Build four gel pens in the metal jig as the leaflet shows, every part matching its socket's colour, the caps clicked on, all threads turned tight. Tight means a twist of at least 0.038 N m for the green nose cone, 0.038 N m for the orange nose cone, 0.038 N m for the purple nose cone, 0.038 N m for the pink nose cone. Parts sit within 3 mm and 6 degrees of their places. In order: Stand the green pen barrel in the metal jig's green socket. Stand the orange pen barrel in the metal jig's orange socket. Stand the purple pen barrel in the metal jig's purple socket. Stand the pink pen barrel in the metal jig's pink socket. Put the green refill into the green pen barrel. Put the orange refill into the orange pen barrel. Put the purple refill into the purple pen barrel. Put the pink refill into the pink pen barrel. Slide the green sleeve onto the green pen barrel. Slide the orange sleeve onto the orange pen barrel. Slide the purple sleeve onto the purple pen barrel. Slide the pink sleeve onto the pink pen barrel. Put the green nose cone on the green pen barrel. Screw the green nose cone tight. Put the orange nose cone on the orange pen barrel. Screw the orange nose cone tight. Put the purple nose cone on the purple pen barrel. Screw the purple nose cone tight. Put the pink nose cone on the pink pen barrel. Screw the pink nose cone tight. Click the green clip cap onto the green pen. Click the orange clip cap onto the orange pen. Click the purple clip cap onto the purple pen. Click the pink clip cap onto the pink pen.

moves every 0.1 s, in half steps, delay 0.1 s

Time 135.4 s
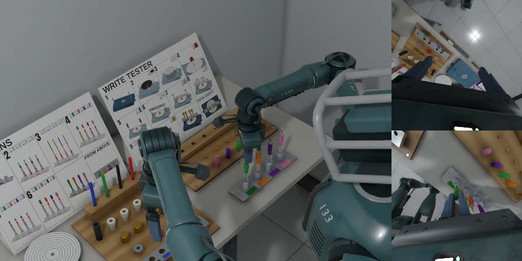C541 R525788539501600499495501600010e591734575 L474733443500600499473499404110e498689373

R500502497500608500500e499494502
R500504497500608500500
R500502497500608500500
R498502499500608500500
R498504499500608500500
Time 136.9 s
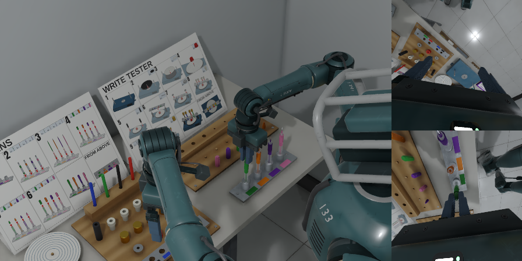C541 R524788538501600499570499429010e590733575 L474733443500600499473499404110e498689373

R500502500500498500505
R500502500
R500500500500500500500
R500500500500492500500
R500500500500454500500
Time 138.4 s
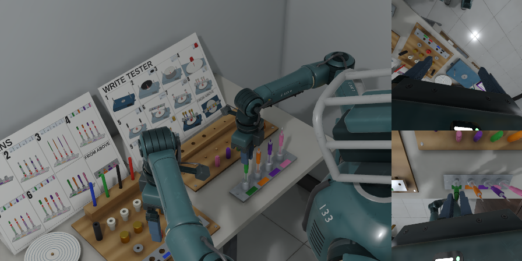C541 R525788539501600499545501590015e590733575 L473733443500600499473499404110e498689373

R500500500500390500500
R500500500500390500500
R500500500500388500500
R500500500500388500500
R500500500500388500500e502494501
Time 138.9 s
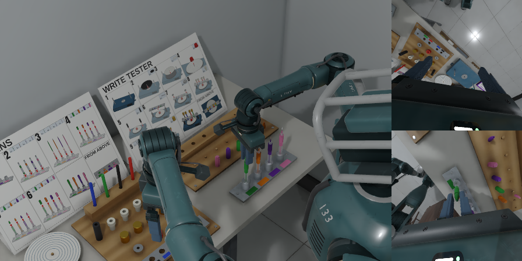C541 R525788539501600499446501584015e590734575 L473733443500600499473499404110e498689373

R500500500500388500500
R500500500500390500500
R500500500500390500500
R500500500500388500500
R500500500500390500500
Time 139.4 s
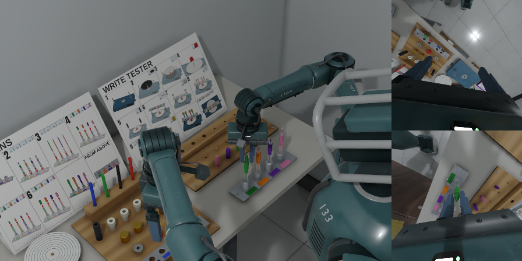C541 R525788539500600499400500496015e590733575 L474733443500600499473499404110e498689372

R500500500500388500500
R500500500500388500500e502496501
R500500500500388500500
R500500500500390500500
R500500500500388500500
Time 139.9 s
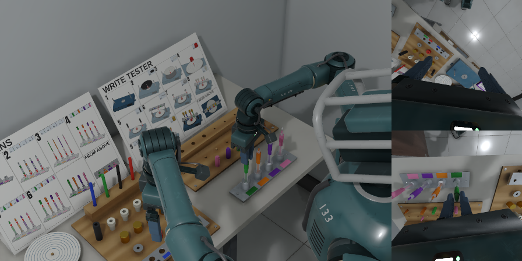C541 R525788539500600499453499412015e590733575 L473733443500600499473499404110e498689372

R500500500500388500500
R500500500501396498492
R500500500500436500500
R500500500500478500500
hold
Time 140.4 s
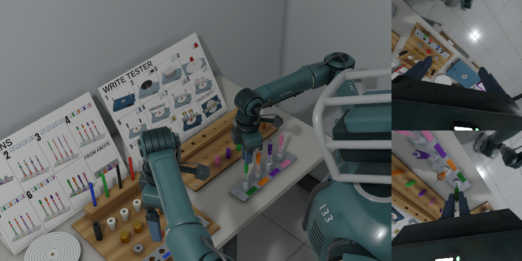C541 R525788539501600499531498405010e590734575 L473733443500600499473499404110e498689373

R500500500500508500496
R500500500500546500500e502494501
R500500500500586500500
R500500500500606500504
R500500500500610500500
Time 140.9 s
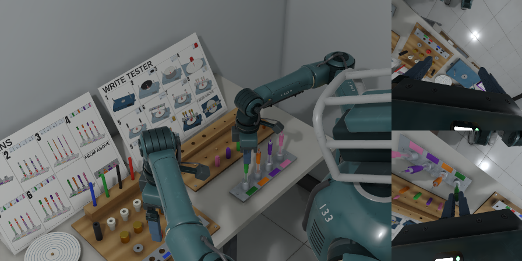C541 R525788539501600499489499401010e590733575 L474733443500600499473499404110e498689373

R500500500500610500500
R500500500500610500500
R500500500500612500500e497494500
R500500500500612500500
R500500500500612500500
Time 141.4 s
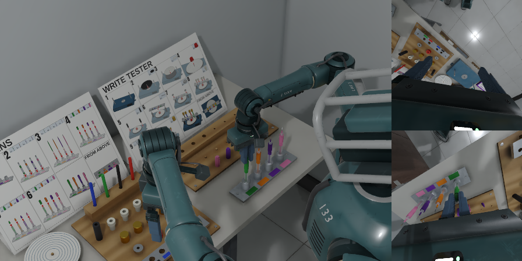C541 R525788539501600499409500459010e590733575 L473733443500600499473499404110e498689372

R500500500500610500500
R500500500500610500500
R500500500500612500500
R502500501500610500500
R502500501500612500500
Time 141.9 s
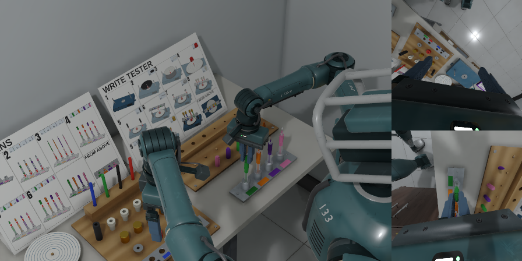C541 R525788539500600499418501557010e590734575 L473733443500600499473499404110e498689373

R500500500500612500500e497494500
R500500500500610500500
R500500500500610500500
R500500500498610499500
R500500500500610500500
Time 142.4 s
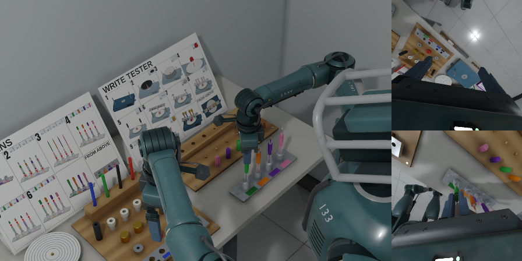C541 R525788539500600499508501600010e590733575 L473733443500600499473499404110e498689373

R501502498500610500500
R501502498500612500500
R500500500500612500500
R500500500498610499500e499492502
R500500500498610499500
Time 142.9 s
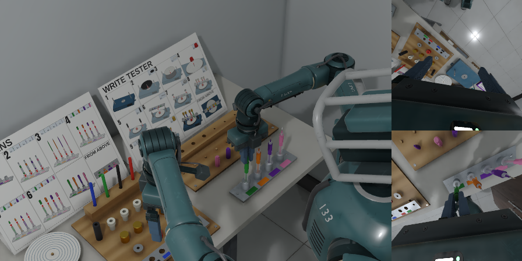C541 R525789539501600499590500544010e590734575 L474733443500600499473499404110e498689373

R500500500500610500500
R500502500500612500500
R500502500500610500500
R500500500500602500500
R500500500500564500500
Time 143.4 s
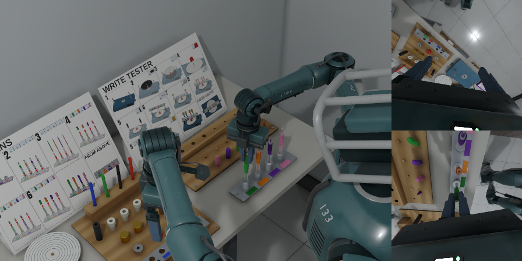C541 R525789539501600499584499446010e590733575 L474733443500600500473499404110e498689373

R500500500500524500500
hold
hold
R500500500500500500510
R500500500500500500505
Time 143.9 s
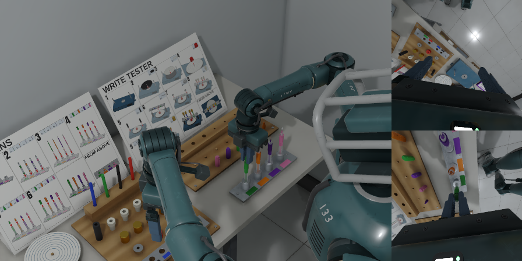C541 R525789539501600499572499431010e590734575 L474733443500600499473499404110e498689373

hold
hold
R500500500500492500500
R500500500500454500500
R500500500500412500500
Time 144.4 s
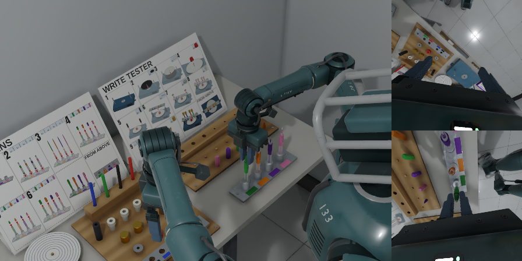C541 R525789539501600499576499436015e590734575 L474733443500600499473499404110e498689373

R500500500500394500500
R500500500500390500500
R500500500500388500500e502494501
R500500500500388500500
R500498500500390500500
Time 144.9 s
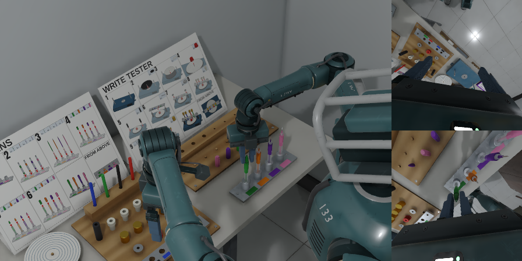C541 R525789539501600499596499529015e590734575 L474733443500600499473499404110e498689373

R500500500500390500500
R500500500500388500500
R500500500500388500500
R500500500500390500500
R500500500500390500500
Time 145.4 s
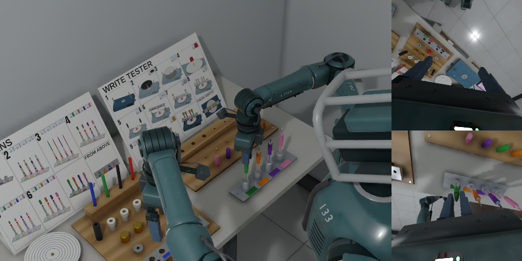C541 R525789539501600499524501597015e590734575 L474733443500600499473499404110e498689372

R500500500500390500500e502496501
R500500500500388500500
R500500500500388500500
R500500500500390500500
R500500500500390500500
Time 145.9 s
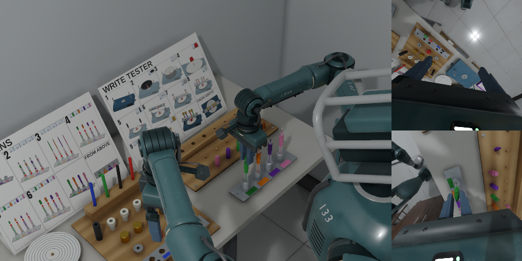C541 R525789539501600499429501571015e590734575 L473733443500600499473499404110e498689372

R500500500500388500500e502494501
R500500500500390500500
R500498500500390500500
R500500500500390500500
R500500500500388500500
